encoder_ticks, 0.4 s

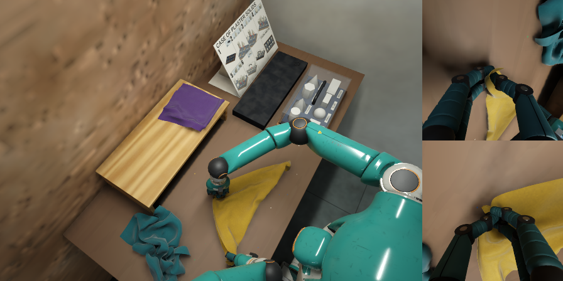R joints 81 33 -76 76 -101 77 14, 514 -65 15, 2 2 -100, -69 -72 -3, 0, tips 0 3 143, 12 4 145, -12 -2 145. L joints 104 39 -124 140 -148 75 143, 335 121 35, 51 0 -86, 86 2 51, 0, tips 0 1 144, 12 -4 147, -12 -4 148. Torso joints 478. Base. Camera 278 268 1121, 31 -41 -86, -83 -55 -4
2966,2422,1180,2913,902,2930,2202,0,0,3,143,12,4,145,-12,-2,145,3236,2487,638,3643,367,2900,3671,0,0,1,144,12,-4,147,-12,-4,148,478,0,0,2048

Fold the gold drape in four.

2977,2439,1185,2945,904,2940,2219,0,0,22,130,12,-13,136,-12,-16,136,3253,2498,652,3653,395,2897,3664,0,0,-21,129,12,16,136,-12,18,136,478,0,0,2048
